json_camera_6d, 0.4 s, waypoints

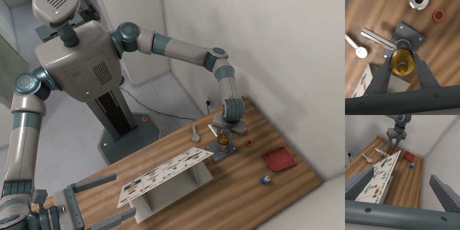R -151 230 615, 81 -15 57, 56 49 -67, 128. L 247 110 1000, 8 51 86, 92 30 -26, 48. Base. Camera 1078, -8 -51 -86
{"right": {"position": [-0.151, 0.230, 0.615], "rotation": [0.176, -0.856, -0.486, 0.560, 0.493, -0.666], "gripper": 0.128}, "left": {"position": [0.247, 0.110, 1.000], "rotation": [0.387, -0.809, 0.443, 0.919, 0.297, -0.260], "gripper": 0.048}, "base": [0.000, 0.000, 0.000]}

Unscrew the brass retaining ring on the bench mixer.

{"right": {"position": [-0.151, 0.231, 0.615], "rotation": [0.175, -0.856, -0.486, 0.559, 0.493, -0.667], "gripper": 0.128}, "left": {"position": [0.247, 0.110, 1.000], "rotation": [0.387, -0.809, 0.442, 0.919, 0.298, -0.259], "gripper": 0.059}, "base": [0.000, 0.000, 0.000]}
